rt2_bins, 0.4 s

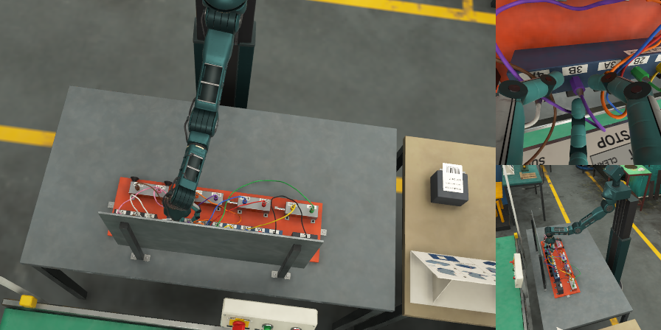R 611 -91 104, 19 26 -95, 54 78 32, 33, tips 0 -29 154, 20 11 152, -19 11 152. Base. Camera 1149 25 1927, -39 4 -92, -3 100 6

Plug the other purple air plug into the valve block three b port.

0 114 121 156 121 95 128 203 128 133 127 128 128 128 128 128 128 128 128 128
